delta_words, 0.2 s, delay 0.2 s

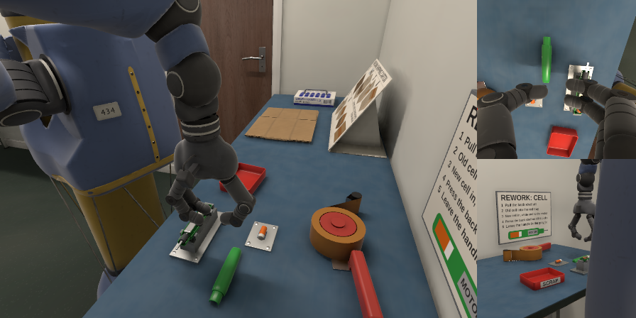R -63 337 372, 2 100 -1, -94 2 33, 28, tips 0 -26 159, 15 24 160, -15 24 160. Camera 444, -2 48 88, 100 5 0

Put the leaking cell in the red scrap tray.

R left 38 down 4 away 87 tipaway 0 open 1t500500500i500500500m500499500
